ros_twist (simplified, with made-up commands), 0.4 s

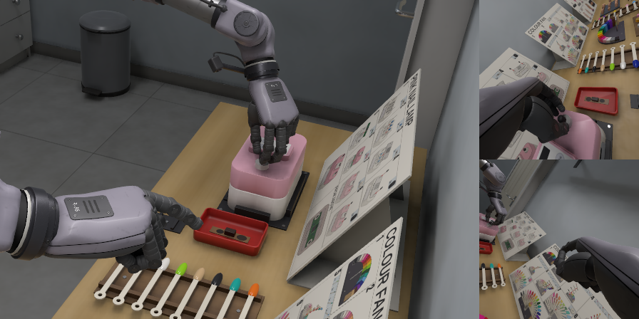R 329 -200 293, 35 33 -88, 64 60 48, 0, tips 32 78 95, 26 110 122, 5 41 64, -11 37 59, -27 36 54. L 324 324 135, 0 0 -100, -71 70 0, 20, tips 15 -29 124, 22 -64 125, 5 -64 125, -12 -41 62, -27 -38 57. Base. Camera 539 -686 759, -21 82 -53, 95 30 10

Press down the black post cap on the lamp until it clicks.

right_twist: {linear: {x: 0.000, y: 0.000, z: 0.000}, angular: {x: 0.00, y: 0.00, z: 0.00}}
right_gripper: {position: 0.000}
right_thumb: {thumb_x: 0.000, thumb_y: 0.000, thumb_z: 0.000}
right_index: {index_x: 0.000, index_y: 0.000, index_z: 0.000}
right_middle: {middle_x: 0.000, middle_y: 0.000, middle_z: 0.000}
right_ring: {ring_x: 0.000, ring_y: 0.000, ring_z: 0.000}
right_little: {little_x: 0.000, little_y: 0.000, little_z: 0.000}
left_twist: {linear: {x: -0.001, y: 0.004, z: 0.030}, angular: {x: 0.00, y: 0.00, z: 0.00}}
left_gripper: {position: 0.020}
left_thumb: {thumb_x: 0.000, thumb_y: 0.000, thumb_z: 0.000}
left_index: {index_x: 0.000, index_y: 0.000, index_z: 0.000}
left_middle: {middle_x: 0.000, middle_y: 0.000, middle_z: 0.000}
left_ring: {ring_x: 0.000, ring_y: 0.001, ring_z: 0.005}
left_little: {little_x: 0.000, little_y: -0.001, little_z: 0.002}
cmd_vel: {linear: {x: 0.000, y: 0.000}, angular: {z: 0.000}}
